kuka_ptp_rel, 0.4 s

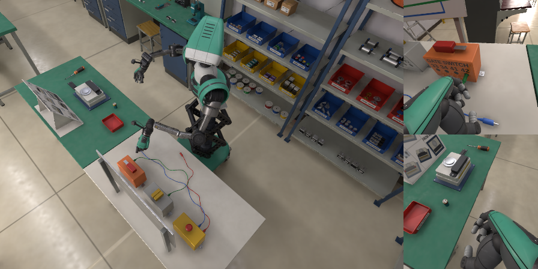R joints 32 58 -24 124 53 -95 111, 462 -236 225, 15 55 -82, 48 -77 -42, 15, tips 17 26 106, 17 68 108, 7 43 74, -10 40 66, -21 39 59. L joints 25 25 -25 98 3 -88 98, 557 232 79, 29 -30 -91, -41 -90 16, 15, tips 17 -26 106, 17 -68 108, 6 -43 74, -10 -40 66, -21 -39 59. Torso joints 318. Base. Camera 467 1247 1566, -20 -55 -81, -96 28 5

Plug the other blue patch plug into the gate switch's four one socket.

R: PTP_REL {A1 0.06, A2 -0.02, A3 -0.01, A4 -0.02, A5 0.01, A6 -0.04, A7 -0.01}
R: GRIP(14.8)
L: PTP_REL {A1 3.24, A2 3.09, A3 -8.34, A4 -1.72, A5 2.87, A6 6.65, A7 -16.65}
L: GRIP(15.0)
